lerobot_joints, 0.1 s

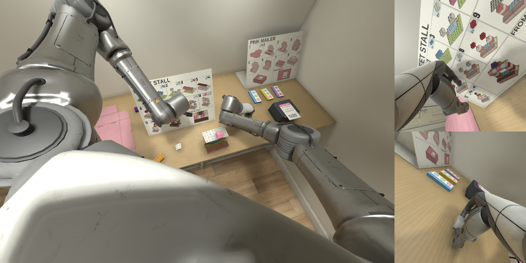R joints 58 6 -91 55 26 -89 130, 700 -42 9, 13 -15 -98, 63 -75 20, 15, tips 16 28 122, 18 71 122, 7 47 72, -11 44 64. L joints 82 59 -131 138 50 -99 140, 400 382 142, -37 42 -83, -74 -67 -1, 30, tips 13 -19 134, 16 -83 136, 7 -47 80, -11 -44 71. Torso joints 821. Base. Head 24 61. Camera 116 29 721, 44 19 -88, 41 -91 0
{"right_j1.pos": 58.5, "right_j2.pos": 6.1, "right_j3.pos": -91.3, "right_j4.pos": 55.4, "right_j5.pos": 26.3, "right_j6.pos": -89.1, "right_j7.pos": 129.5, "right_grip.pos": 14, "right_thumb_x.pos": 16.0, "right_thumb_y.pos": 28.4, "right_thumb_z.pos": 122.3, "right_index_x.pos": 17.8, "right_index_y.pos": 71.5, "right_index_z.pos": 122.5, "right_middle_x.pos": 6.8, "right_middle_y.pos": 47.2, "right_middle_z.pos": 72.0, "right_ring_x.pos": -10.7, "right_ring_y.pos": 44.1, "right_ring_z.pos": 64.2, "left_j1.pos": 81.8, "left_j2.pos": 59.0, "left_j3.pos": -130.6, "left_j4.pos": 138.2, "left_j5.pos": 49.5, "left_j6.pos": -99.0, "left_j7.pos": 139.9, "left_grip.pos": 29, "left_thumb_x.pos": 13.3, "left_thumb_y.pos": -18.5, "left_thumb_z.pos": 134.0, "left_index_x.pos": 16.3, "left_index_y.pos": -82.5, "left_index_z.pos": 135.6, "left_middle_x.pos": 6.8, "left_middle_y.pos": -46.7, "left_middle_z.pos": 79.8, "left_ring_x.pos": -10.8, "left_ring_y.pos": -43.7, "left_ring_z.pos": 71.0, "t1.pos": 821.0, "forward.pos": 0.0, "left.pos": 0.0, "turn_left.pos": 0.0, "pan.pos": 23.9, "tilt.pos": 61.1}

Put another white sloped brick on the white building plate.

{"right_j1.pos": 58.5, "right_j2.pos": 6.2, "right_j3.pos": -91.2, "right_j4.pos": 55.6, "right_j5.pos": 26.3, "right_j6.pos": -89.2, "right_j7.pos": 129.5, "right_grip.pos": 0, "right_thumb_x.pos": 16.0, "right_thumb_y.pos": 36.4, "right_thumb_z.pos": 120.3, "right_index_x.pos": 18.4, "right_index_y.pos": 66.2, "right_index_z.pos": 120.8, "right_middle_x.pos": 6.8, "right_middle_y.pos": 47.2, "right_middle_z.pos": 69.4, "right_ring_x.pos": -10.7, "right_ring_y.pos": 44.6, "right_ring_z.pos": 62.6, "left_j1.pos": 81.8, "left_j2.pos": 59.1, "left_j3.pos": -130.7, "left_j4.pos": 138.3, "left_j5.pos": 49.2, "left_j6.pos": -98.9, "left_j7.pos": 139.8, "left_grip.pos": 29, "left_thumb_x.pos": 13.1, "left_thumb_y.pos": -18.9, "left_thumb_z.pos": 133.6, "left_index_x.pos": 16.1, "left_index_y.pos": -82.4, "left_index_z.pos": 134.8, "left_middle_x.pos": 6.8, "left_middle_y.pos": -46.9, "left_middle_z.pos": 79.4, "left_ring_x.pos": -10.7, "left_ring_y.pos": -43.7, "left_ring_z.pos": 71.1, "t1.pos": 820.9, "forward.pos": -0.1, "left.pos": 0.1, "turn_left.pos": 0.0, "pan.pos": 23.9, "tilt.pos": 61.1}
